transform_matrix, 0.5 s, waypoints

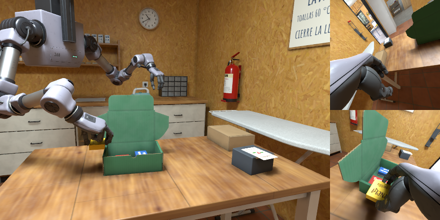R 466 -270 121, -14 32 -94, 85 53 5, 51, tips 15 12 124, 23 78 125, 5 78 125, -12 43 56, -28 40 51. L 469 351 293, 5 -2 -100, -91 42 -5, 35, tips 15 -22 124, 23 -72 125, 5 -72 125, -11 -40 66, -27 -38 59. Base. Camera 948 -897 380, -31 93 -17, 95 32 2
right matrix: -0.513 0.846 -0.142 0.466 0.784 0.530 0.324 -0.270 0.349 0.055 -0.935 0.121; gripper: 0.051; thumb: 0.015 0.012 0.124; index: 0.023 0.078 0.125; middle: 0.005 0.078 0.125; ring: -0.012 0.043 0.056; little: -0.028 0.040 0.051
left matrix: -0.421 -0.906 0.048 0.469 -0.907 0.420 -0.019 0.351 -0.003 -0.052 -0.999 0.293; gripper: 0.035; thumb: 0.015 -0.022 0.124; index: 0.023 -0.072 0.125; middle: 0.005 -0.072 0.125; ring: -0.011 -0.040 0.066; little: -0.027 -0.038 0.059
base: 0.000 0.000 0.000

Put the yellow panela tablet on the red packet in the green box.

right matrix: -0.512 0.848 -0.139 0.532 0.787 0.528 0.320 -0.200 0.344 0.054 -0.937 0.086; gripper: 0.037; thumb: 0.016 0.025 0.123; index: 0.022 0.072 0.124; middle: 0.005 0.073 0.123
left matrix: -0.423 -0.905 0.049 0.469 -0.906 0.423 -0.020 0.351 -0.002 -0.053 -0.999 0.293; thumb: 0.015 -0.021 0.124; middle: 0.005 -0.071 0.125; ring: -0.012 -0.040 0.065
